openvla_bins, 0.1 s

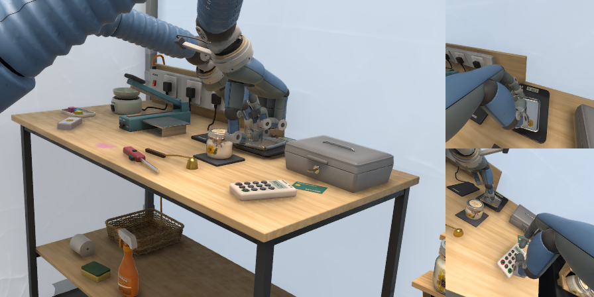R 64 -16 1279, -5 96 27, 76 -14 64, 7, tips 29 51 176, 32 99 179, 11 70 120, -18 65 106. L 102 -78 1684, 45 88 16, -16 26 -95, 52, tips 27 -32 198, 42 -108 200, 11 -113 200, -19 -69 90. Camera 459, 5 -96 -27

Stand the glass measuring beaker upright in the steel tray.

128 128 128 128 128 128 12 128 128 128 128 128 128 128 128 128 128 128 128 128 128 128 128 128 128 106 128 132 128 128 121 128 128 125 128 128 129 130
